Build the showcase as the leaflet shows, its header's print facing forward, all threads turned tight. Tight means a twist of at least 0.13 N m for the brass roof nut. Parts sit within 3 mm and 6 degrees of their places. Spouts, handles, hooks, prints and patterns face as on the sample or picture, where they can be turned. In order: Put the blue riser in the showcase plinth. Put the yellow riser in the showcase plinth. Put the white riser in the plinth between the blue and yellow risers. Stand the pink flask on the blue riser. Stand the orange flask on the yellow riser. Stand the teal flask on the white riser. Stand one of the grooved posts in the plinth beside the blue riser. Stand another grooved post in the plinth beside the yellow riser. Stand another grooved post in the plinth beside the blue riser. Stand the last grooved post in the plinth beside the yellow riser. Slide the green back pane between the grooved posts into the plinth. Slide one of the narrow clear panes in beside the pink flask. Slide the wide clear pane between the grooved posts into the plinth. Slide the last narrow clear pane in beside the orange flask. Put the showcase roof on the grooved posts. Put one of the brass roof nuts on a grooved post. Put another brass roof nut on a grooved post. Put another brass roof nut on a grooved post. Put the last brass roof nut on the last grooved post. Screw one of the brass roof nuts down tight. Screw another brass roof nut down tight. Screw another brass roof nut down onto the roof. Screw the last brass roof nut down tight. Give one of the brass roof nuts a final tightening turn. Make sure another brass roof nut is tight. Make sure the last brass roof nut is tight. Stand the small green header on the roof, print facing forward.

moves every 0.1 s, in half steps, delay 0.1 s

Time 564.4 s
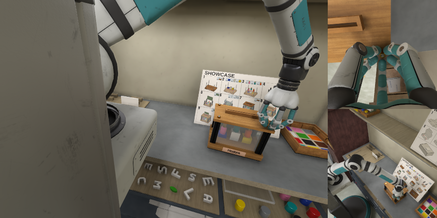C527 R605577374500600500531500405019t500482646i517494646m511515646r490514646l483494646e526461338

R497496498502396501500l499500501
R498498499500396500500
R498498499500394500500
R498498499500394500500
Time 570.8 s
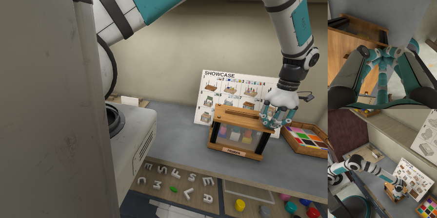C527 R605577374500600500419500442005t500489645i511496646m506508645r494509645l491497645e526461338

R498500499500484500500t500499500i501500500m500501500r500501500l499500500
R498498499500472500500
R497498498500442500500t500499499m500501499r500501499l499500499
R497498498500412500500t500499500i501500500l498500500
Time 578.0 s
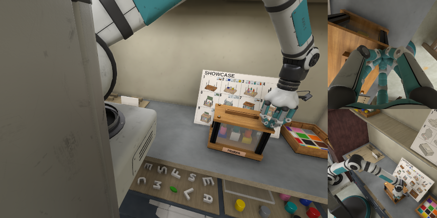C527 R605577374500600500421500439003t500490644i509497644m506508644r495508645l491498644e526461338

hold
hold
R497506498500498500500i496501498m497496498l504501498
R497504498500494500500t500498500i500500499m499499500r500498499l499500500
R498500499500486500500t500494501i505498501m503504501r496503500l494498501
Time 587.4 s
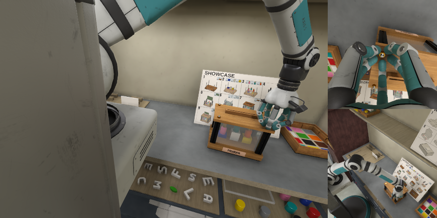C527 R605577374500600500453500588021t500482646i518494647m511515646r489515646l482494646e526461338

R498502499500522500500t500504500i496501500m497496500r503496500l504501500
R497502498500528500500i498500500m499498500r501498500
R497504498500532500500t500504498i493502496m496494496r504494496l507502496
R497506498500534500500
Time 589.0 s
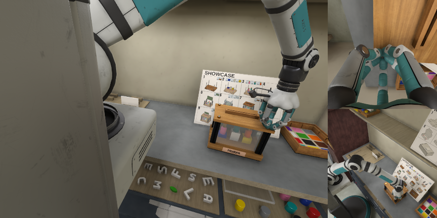C527 R605578374500600500597500526007t500489645i509493645m509507645r495510645l489499645e526462338

R498516499502606501500m495497498r501495498
R498516499502606501500i496505497r501495497l505499497
R497516498500606500500
R496516499499606502500
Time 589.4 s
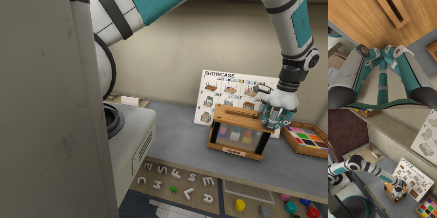C527 R605578374501600501591500459006t500488645i510494645m508507645r495510645l488500645e526462338

R496516499499606502500t500503499m495499498r498495499l505495499
R497516498500606500500l504494500
R496516499500606500500r498495499l504496499
R496518499502606501500
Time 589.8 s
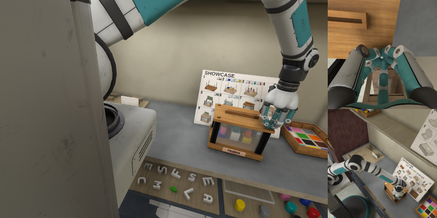C527 R605578374501600500526500404005t500488645i509495644m508506645r497510644l489502643e526462338

R497518500502606501500
R497518500499606502500
R497518500499598502500
R497516500500562500500
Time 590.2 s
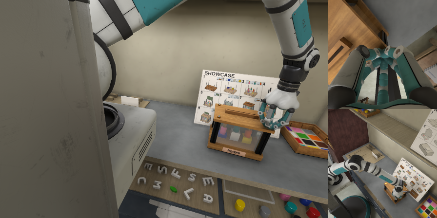C527 R605578374500600500450500413005t500489645i508495643m507507644r498510644l488502644e526462338

hold
hold
hold
R496512502t500501499i499501499m498500499r499497499l503497499
R496506502t500499500i499500500m500499500r501500500l500500501
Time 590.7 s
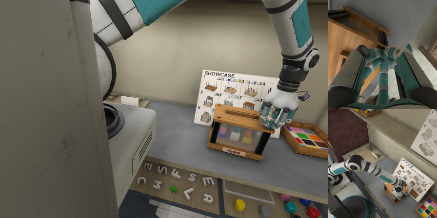C527 R605578374501600500429501429005t500489645i507495643m507506644r498511644l488503644e526462338

R497500500i501500500m500501500r500501500l499500500
R497496500t500499500i501500500m500501500r499501500
Rt500499500i501499500m500501500r498501500l498499500
Rt500499500i501499500m501501500r498501500l498499500
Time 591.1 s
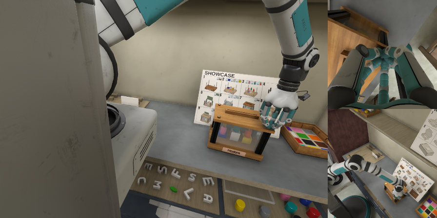C527 R605577374500600500429500430008t500487645i509495643m509507645r498512644l488504644e526461338

Rt500497500i502499500m502503500r496503500l497499500
Rm502504500r498502501
R497496498
R497488498t500498500i503499501m501503501r497501501l499497501
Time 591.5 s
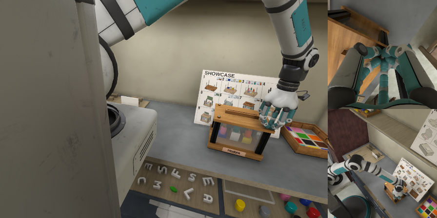C527 R605577375500600500429500430014t500484646i511495644m510510645r495514644l485502644e526461338

R497476498i505499502m500503501r496501501l498495502
R497460498t500498500i505500502m500504501r495501501l498494502
R497448498t500498501i505500502m500503501r496501501l498495502
R498456499r497501501
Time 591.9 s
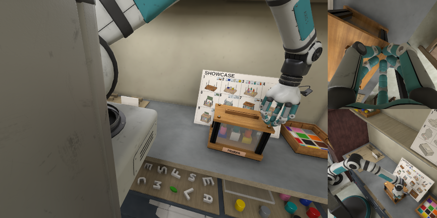C527 R605571374500600500429500430019t500482646i515494645m511514646r491515645l483497645e524459337

R498470499m501501501l499498501
R498486499r499500501
hold
hold
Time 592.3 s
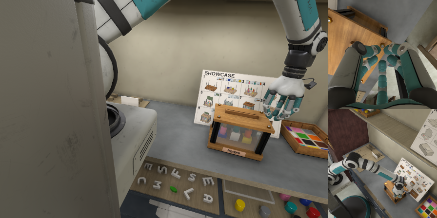C527 R605566374500600500429500430022t500481647i518494646m511515647r489516647l482495646e523457336

Ri501500501m500501500l499499500
Rt500490504i514496505m506509504r494508504l487495505
Rt500468507i547485507m519527507r481527507l453485507
Rt500451505i568478498m529540505r471539505l432478498
Rt500445497i575475481m534546497r465548496l424475481
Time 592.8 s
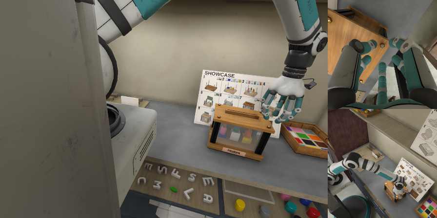C527 R605566374500600500429500430060t500460653i544486654m522530652r478530653l456486654e523457336

Rt500460494i551483479m526535493r474535493l449483479
Rt500476493r485521493
Ri512496491l489496491
Ri508498493l492497493
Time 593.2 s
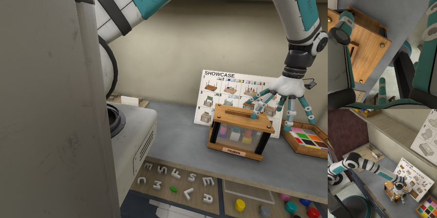C527 R605566374500600500429500430157t500413648i605466636m551569648r449570648l395466636e523457336

Rt500499500l494498495
Rt500505501m500500499r500500499
Rt500516505m492490504r508489504
Rt500525507m490487505r509487505
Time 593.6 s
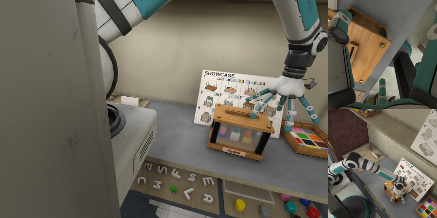C527 R605566374500600500429500430158t500412647i612464629m552572647r448572646l387463629e523457336

Rt500525505m490487504r509487504
Rt500526503m490487503r510487503
Rt500526501m490487502r510487502
Rt500523499m490487501r510487501
